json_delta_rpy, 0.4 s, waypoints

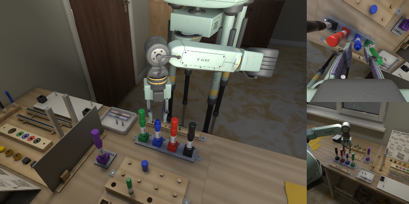R 614 84 905, 0 0 -100, 63 -77 0, 35. Base. Camera 1020 357 1355, -64 -46 -62, -57 82 -2

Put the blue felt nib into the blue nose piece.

{"arm": {"position": {"x": -49.9, "y": -33.7, "z": -15.9}, "rotation": {"roll": 0.0, "pitch": -0.1, "yaw": -10.8}, "grip": 0.15}, "base": {"forward": 0.0, "left": -0.3, "turn_left": 0.0}}
